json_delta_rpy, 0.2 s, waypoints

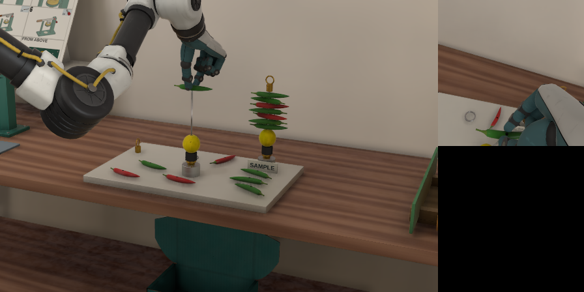R 539 -439 1041, 7 21 -97, 95 -31 0, 0, tips 16 36 124, 16 57 125, 6 45 63, -10 43 56, -22 42 51. Base. Camera -836 -1057 1380, 88 36 -30, 38 -92 2

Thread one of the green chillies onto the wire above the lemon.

{"arm": {"position": {"x": 0.1, "y": 0.5, "z": -5.1}, "rotation": {"roll": -0.1, "pitch": 0.0, "yaw": 0.0}, "thumb": {"thumb_x": 0.8, "thumb_y": 9.8, "thumb_z": -3.5}, "index": {"index_x": 2.1, "index_y": -10.0, "index_z": -4.1}, "middle": {"middle_x": -0.1, "middle_y": 0.1, "middle_z": 0.5}, "ring": {"ring_x": 0.3, "ring_y": -0.6, "ring_z": 0.1}, "little": {"little_x": 0.6, "little_y": -0.4, "little_z": 0.1}}}
